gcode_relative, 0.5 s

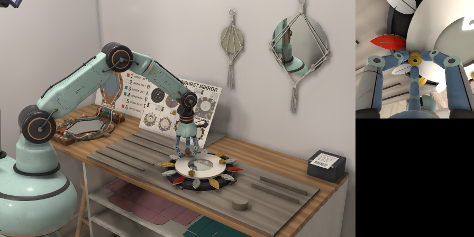R 513 -252 68, 0 0 -100, -84 -55 0, 28, tips 0 -21 146, 19 11 146, -20 11 147. Base. Camera -850 -1347 950, 71 59 -38, 64 -77 -2

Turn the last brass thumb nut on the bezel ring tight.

G91 G1 X0.0 Y0.1 Z0.3 A0.1 B0.1 C57.4 S30.3
M100 (thumb) 0.0 -1.5 0.1
M100 (index) 0.9 0.0 1.0
